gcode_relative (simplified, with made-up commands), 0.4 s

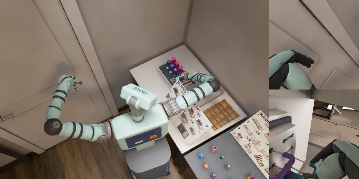R 415 -436 107, 81 15 -57, -17 99 2, 12, tips 13 21 104, 13 55 105, 6 37 58. L 441 330 414, 0 0 -100, -100 0 0, 81, tips 13 10 103, 18 -89 104, 3 -90 105. Base. Camera -432 72 1617, 49 -9 -87, -32 -95 -8

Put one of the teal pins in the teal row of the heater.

T1 G91 G1 X0.0 Y0.7 Z-5.2 A0.0 B-0.4 C-0.1 S0.0
